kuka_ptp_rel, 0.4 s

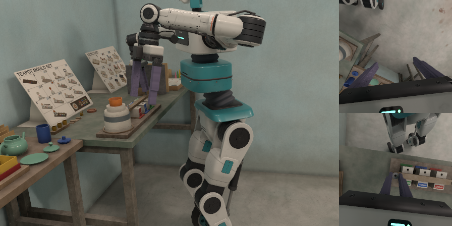R joints 82 72 -88 134 -86 87 -88, 283 -253 107, -15 9 -98, 50 87 0, 22. L joints 136 83 -121 116 -88 93 -134, 406 421 233, 20 6 -98, -26 97 0, 128. Torso joints 368. Base. Camera 571 1492 496, -22 -93 -29, -97 24 -6

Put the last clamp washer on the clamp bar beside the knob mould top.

R: PTP_REL {A1 -1.75, A2 -0.34, A3 -0.98, A4 -0.85, A5 -2.18, A6 -1.51, A7 -0.60}
R: GRIP(0.4)
